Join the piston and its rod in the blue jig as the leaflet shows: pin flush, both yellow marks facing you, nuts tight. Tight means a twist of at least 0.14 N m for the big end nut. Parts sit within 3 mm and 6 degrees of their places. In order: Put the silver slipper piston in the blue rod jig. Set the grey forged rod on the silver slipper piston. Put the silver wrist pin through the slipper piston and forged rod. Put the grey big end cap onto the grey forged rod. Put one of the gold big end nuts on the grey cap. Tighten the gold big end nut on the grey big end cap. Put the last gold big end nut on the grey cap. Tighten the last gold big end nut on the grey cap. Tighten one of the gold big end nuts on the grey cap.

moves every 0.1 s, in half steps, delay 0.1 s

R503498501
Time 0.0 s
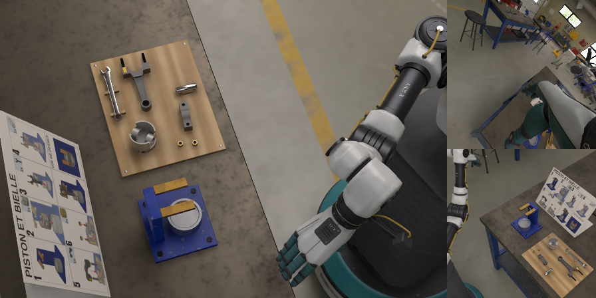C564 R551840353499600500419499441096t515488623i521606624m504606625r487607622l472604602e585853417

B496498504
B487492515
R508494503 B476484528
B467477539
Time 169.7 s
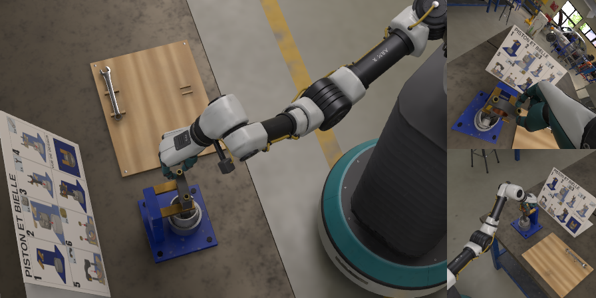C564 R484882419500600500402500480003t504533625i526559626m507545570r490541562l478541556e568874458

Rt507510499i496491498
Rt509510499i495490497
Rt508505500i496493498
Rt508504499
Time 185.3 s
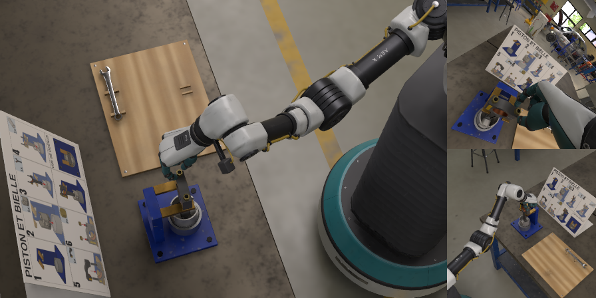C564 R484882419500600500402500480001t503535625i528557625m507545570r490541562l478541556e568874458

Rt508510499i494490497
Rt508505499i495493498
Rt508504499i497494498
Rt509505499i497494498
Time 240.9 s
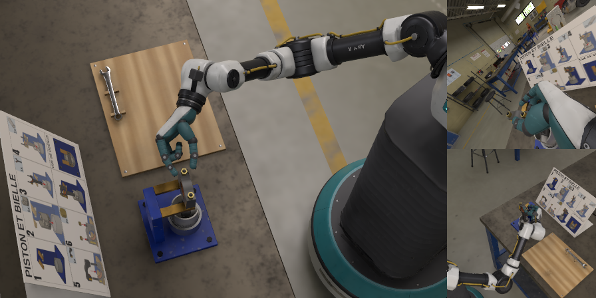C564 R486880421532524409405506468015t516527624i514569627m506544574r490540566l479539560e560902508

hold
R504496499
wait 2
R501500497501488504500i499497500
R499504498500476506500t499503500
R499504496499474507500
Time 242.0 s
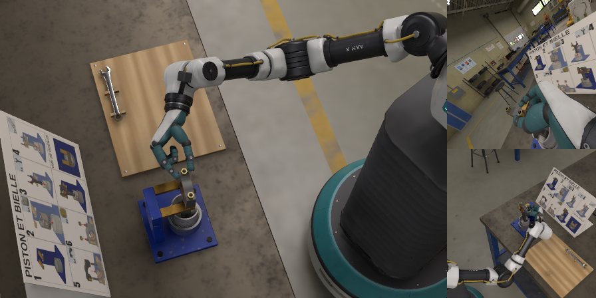C564 R486884421548525416413501451010t515530625i514567627m506543574r490540566l479539560e556897503

hold
R502498499
Rt500504500i500491500
Ri500490499
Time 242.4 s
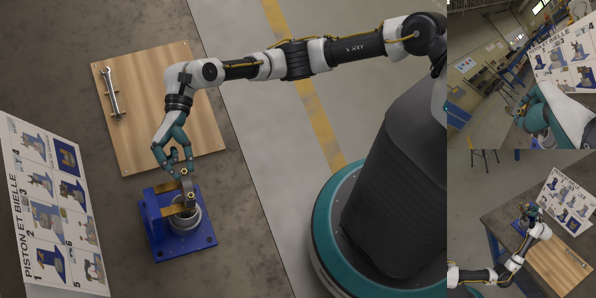C564 R486884421548525416413501451008t515532624i515565628m506543574r490540566l479539560e556898503

Rt500504500i500489499
Rt500503499i500493499
Rt502515495i503482493m500500498r500501498l500500498
Rt503527488i505470485m500500497r500500497
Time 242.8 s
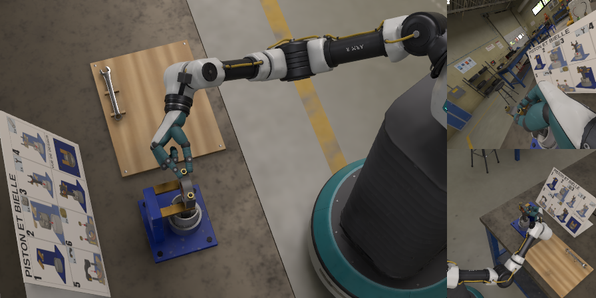C564 R486884421548525416413501451001t515534624i516558627m506543574r490540566l479539559e556898503

Rt504531485i507466481m500500497l501500497
R504496500t504532484i506466481m500500497r500500497l501501497
Rt504532485i506466481m500500497r500500497
Ri506465481m500500497l500500498
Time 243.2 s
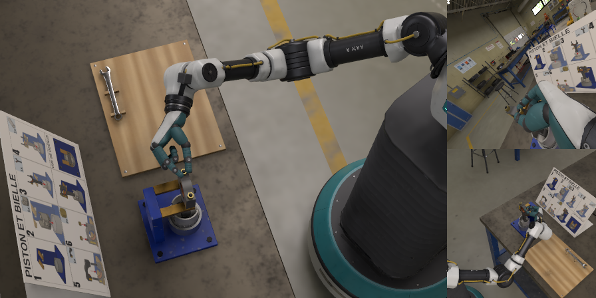C564 R486884421548525416413501451000t515535624i516556626m506544569r491540561l479540555e557898503

Rm500500497r500500497l500500498
Ri506466481
Ri507465481m500500497r500500497l500501498
R503496501500502500500
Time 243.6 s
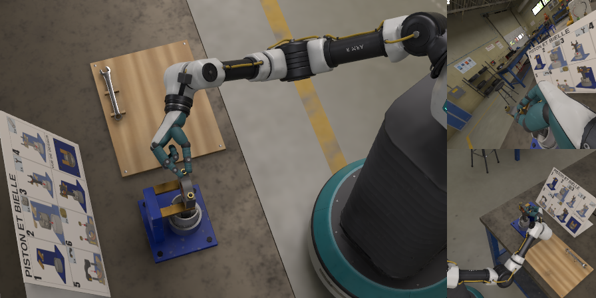C564 R486884421548525416413501451000t515535624i516556626m506544566r491540558l479540553e557898503

R500496500502504499500m500500497r499501498l500501498
R500496500501504497500
R500496500501504497500
R500496500501506497500t505532485m500501498r500502499l500501499
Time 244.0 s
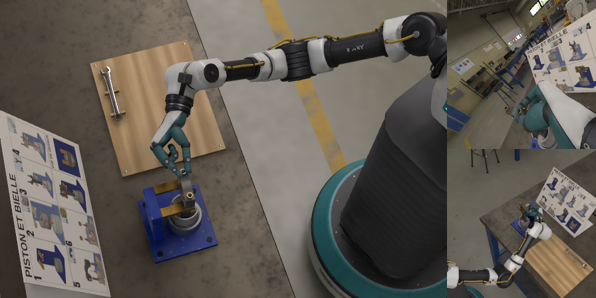C564 R486884420545525414411503454000t514535624i516556626m506544564r490541557l478541552e557898503

R499496498
R500496500499504498500
R500496500501506497500
R500496500501506497500
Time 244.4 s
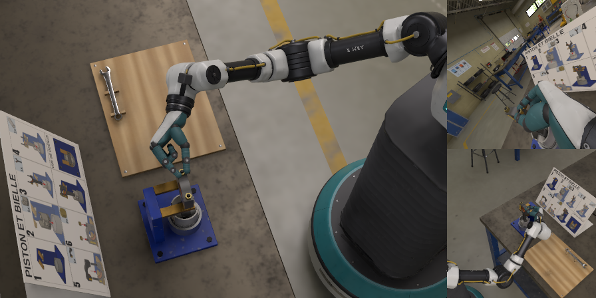C564 R485884420543525413410504457000t515535624i516556626m506545563r490542556l478542551e557899503

R499496498501504497500
R499496498499504498500
R500496500499504498500
R500496500500504500500
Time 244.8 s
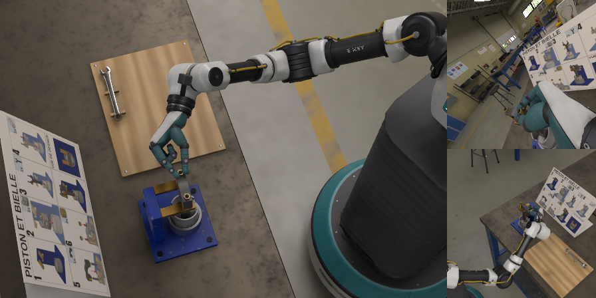C564 R484884420541524412409506459000t514535624i516556626m506545563r490542556l478542551e558900503

hold
hold
hold
R503496501500502500500
R503496501500504500500
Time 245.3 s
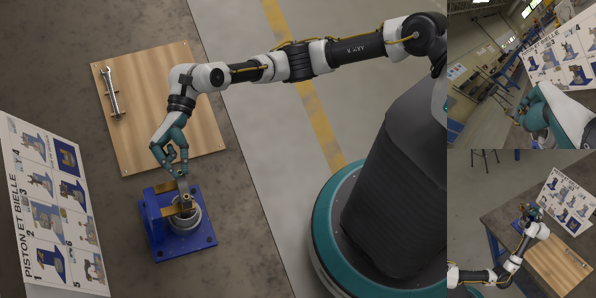C564 R484884420540524411408506461000t515535624i516556626m506545563r490542556l478542551e558900503

R504496500500506500500
R504496500500508500500t506532485
R504496500500508500500
R504496500500508500500
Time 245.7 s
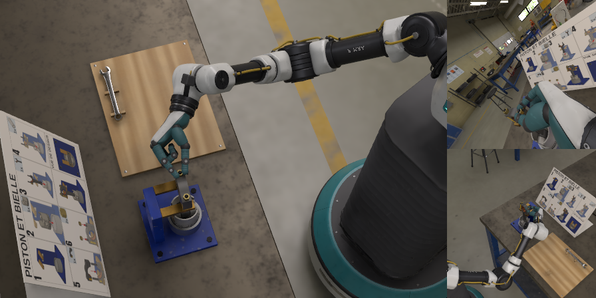C564 R484884420536524410407506465000t515535624i516556626m506545563r490542556l478542551e559902504

R504496500500508500500
R504496500500508500500
R504496500500508500500
R503496501500508500500
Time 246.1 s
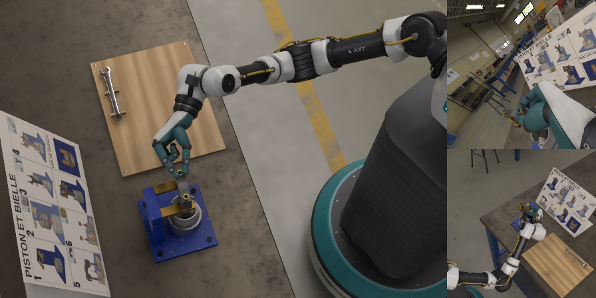C564 R484884420531524408405506470000t514535624i516556626m506545563r490542556l478542551e561903506

R504496500500508500500
R504498500501508502500
R503498501501508502500
R504498500500508500500
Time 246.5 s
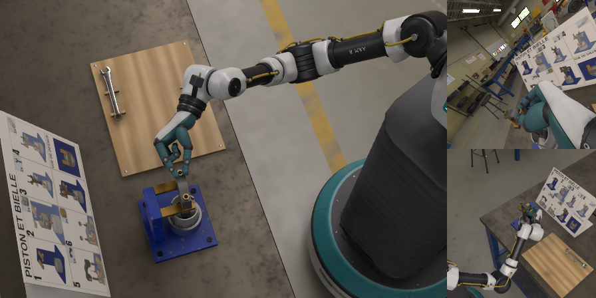C564 R484884420526525407403506475000t515535624i516556626m506545563r490542556l478542551e562905506

R504498500500510500500
R504496500500508500500
R503496501500506500500
R503498501500506500500t507531485
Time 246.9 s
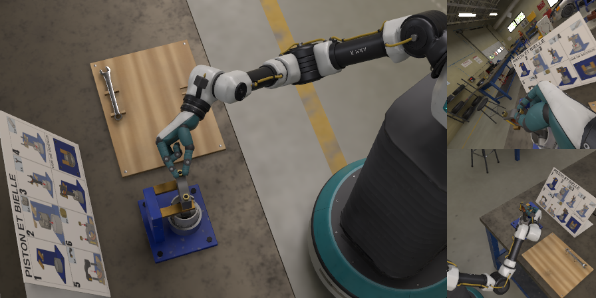C564 R484884420520524405402506481000t515536624i516557626m506545563r490542556l478542551e564907506

hold
hold
hold
R502496499500502500500
R502496499500504500500
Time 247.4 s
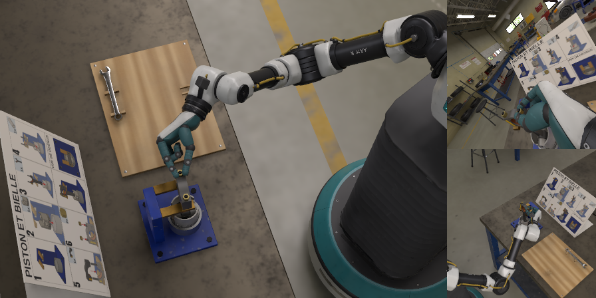C564 R484884420519524405402506482000t515536624i516557626m506545563r490542556l478542551e564907506

R503496501500506500500
R504496500500506500500
R504496500500508500500
R503496501500508500500
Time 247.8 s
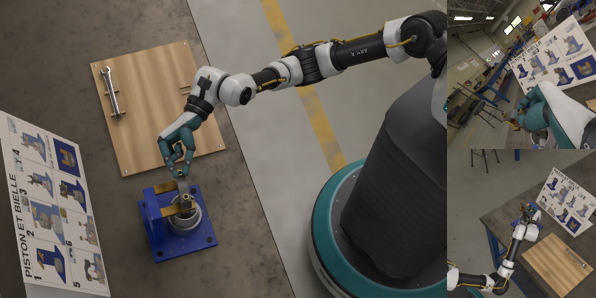C564 R484884420515524404401506486000t515536624i516557626m506545563r490542556l478542551e565909506

R503498501500508500500
R504496500500508500500
R504496500500508500500
R502496499500506500500
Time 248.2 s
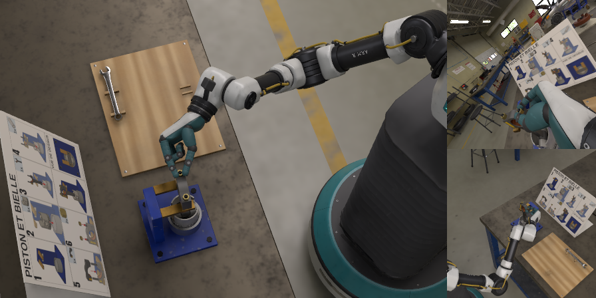C564 R485884420511524404401507491000t515536623i516557627m506545563r490542556l478542551e567910505

R503498501501506502500
hold
R503496501500504500500
hold
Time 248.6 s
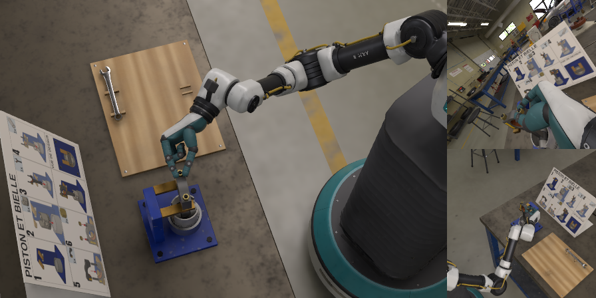C564 R485884420508524403400506494000t516536624i516556626m506545563r490542556l478542551e568911504

hold
Rt496521489i506474484
R504496500
Rt489494504i499507502m500499512r500498510l501497509
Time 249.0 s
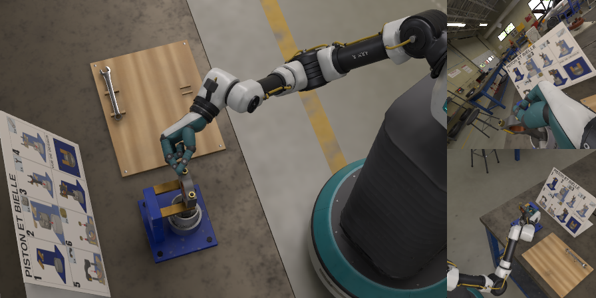C564 R484885420507524403400506494000t526546620i518546623m506545563r490542556l478542551e568911505

Rt489495504
Rt489497503i499506502
Ri500499500l500500502
Rt493508496i503484494m500500499r500500499l500501499
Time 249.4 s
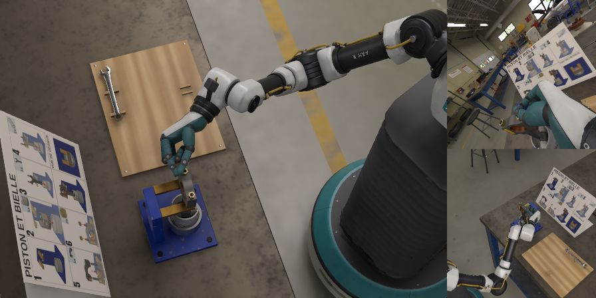C564 R484884420507524403400506494000t523545623i516555626m506544574r490540566l479539560e568911505

R502496499t496520489i506472486m500500497r500500497l501500497
Rt497527485i507467481l501500497
Rt497525486i506470482m500500497r500500497l501500497
Rt496523486m500500497r500500497l500500497
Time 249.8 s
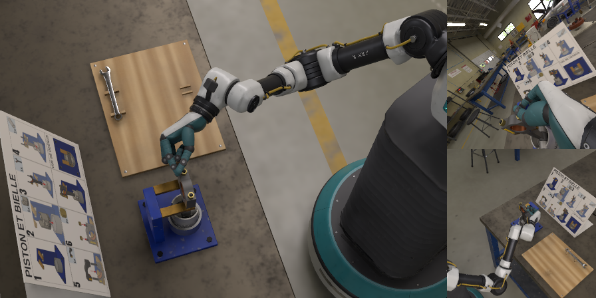C564 R484884420507524403400506494000t526548621i517549624m506544571r490540562l479539556e567911504

Rt495522486i505474484m500500497r500500497
Rt495519487i504476486m500500497r500500497l500500498
R504488500499498503500t494511493i502484492m500500497r500501497l500501498
R504480500499494503500t497504497i501491496m500500497r500500498l500500498
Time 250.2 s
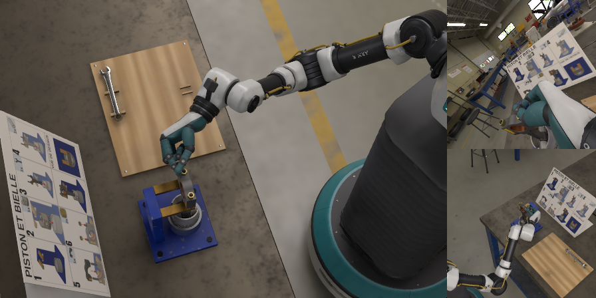C564 R484883420507524403400506494000t527548620i518548624m506544567r490540559l479539554e567911505

R504480500499486503500t496501498i499495498m500500499l500500499
R503488501500476504500t495491500i496506501m500500504r500500503l500500502
R503494501500470506500t494480502i496518503m500500506r500500504l500500505
R503496501500468506500t494479502i496520503m500500506
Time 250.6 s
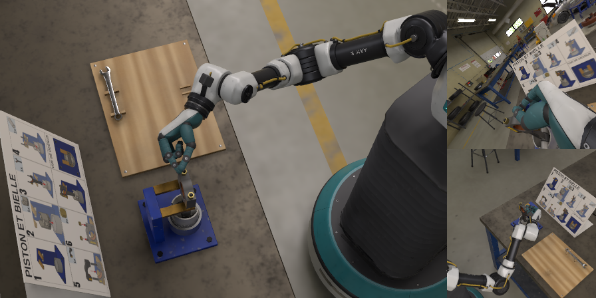C564 R485881420521524405402503479000t523539620i516555625m506544570r490540561l479539555e563906507

R503494503500468504500t494486502i497514502m500500502
R503494503498468505500t495495501m500500502r500500502l500500502
R504494500499472507500t496500501m500500502
R506494500500480504500t498502501r500500502l500500502
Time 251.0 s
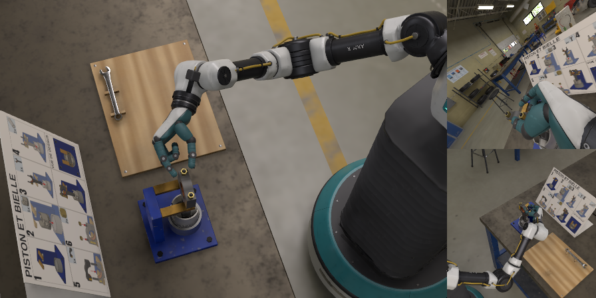C564 R486881421542525413410498456016t517525623i514568627m506544574r490540564l478539558e558899506

R506494500501488502500t499502501r500500502
R504496500501494502500
Rr500500502
Rt499501501
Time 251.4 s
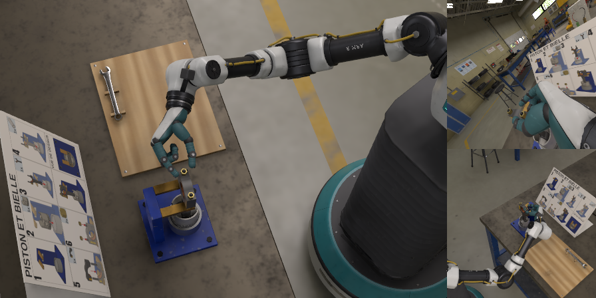C564 R486881421546525415412498452014t516527624i514569627m506544574r490540566l478539560e557898504

hold
hold
hold
Rt500501500
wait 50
R504502499t500503500i499498500
R504508499500502500500
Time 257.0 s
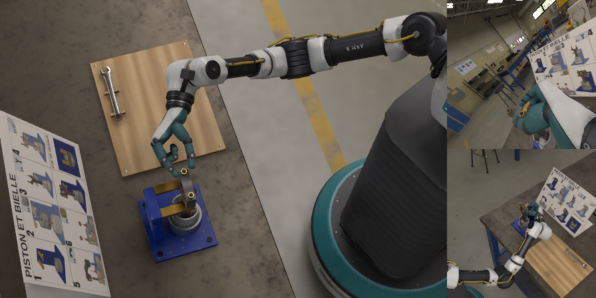C564 R486881421545525415412498452013t516529625i514568627m506544574r490540566l478539560e557898504

R502510499
R503508501500502500500
R503506501500502500500
hold
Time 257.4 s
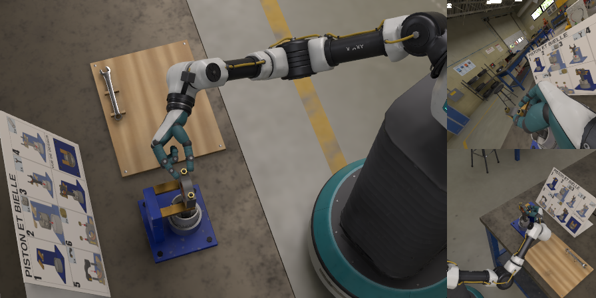C564 R486884421544525414411498454009t516531625i514567628m506544574r490540566l478539560e558899505

R504498499
Rt500505500i500491499
Rt499505500i500489499
Rt499505500i500489499
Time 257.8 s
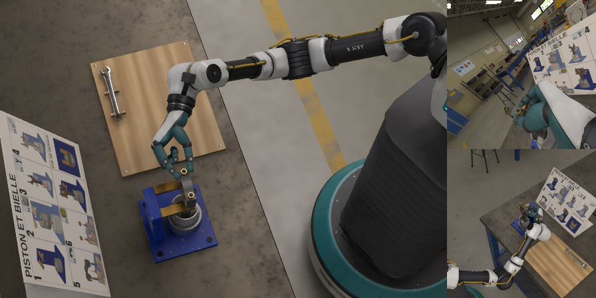C564 R486884421544525414411498454004t515533625i515561627m506544574r490540566l478539560e558899505

Rt500503499i500493499
Rt501515494i502482493m500500498r500500498l501500498
Rt503527488i505471485m500500497r500500497
Rt504533484i507466480m500500497l501500497
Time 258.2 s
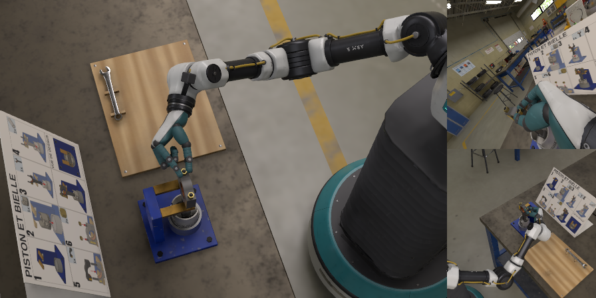C564 R486884421544525414411498454001t515534624i516556627m506544572r491540564l479539558e558899505

Ri506468481m500500497r500500497
Rt504535484i506465482m500500497r500500497l501500498
Ri506465482m500500497l500500498
Rt504534484m500500497r499500497l500500498
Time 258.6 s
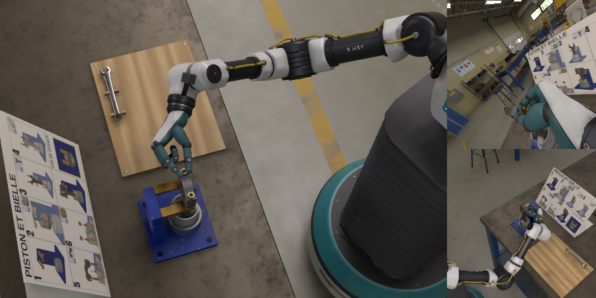C564 R486884421544525414411498454000t515535624i516557627m506544568r491540561l479539555e558899505

Ri507463480m500500497l500500498
Rm500500497r500500497l500501498
R503496501500502500500
Rm500500497r500501498l500501498
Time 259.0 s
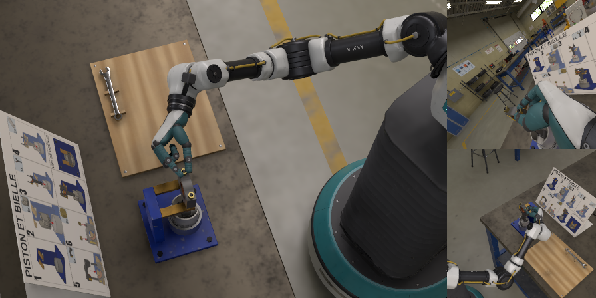C564 R486884421543525413411498455000t515535624i516556627m506544565r490540558l479540553e558899505

R503496501501504497500
R502496499501506497500
R500496500499508498500t505533484m500501499r500501499l500501499
R500496500499510498500
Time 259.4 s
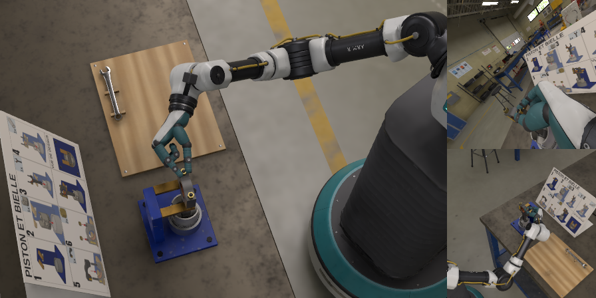C564 R486884421540525412409500458000t515535624i516556627m506544563r490541557l478541552e559900506

R502496499501510497500
R502496499501508497500r499501499
R500496500499508498500
R500496500499510498500
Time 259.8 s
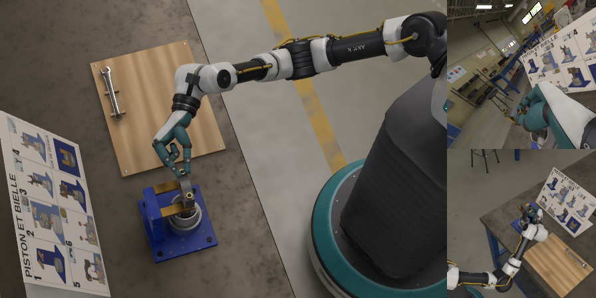C564 R485884421535524409407501464000t515535624i516556627m506545563r490542556l478542551e560902507

R500496500501510497500
R501496502501508497500
R500496500500508500500
R500496500500510500500
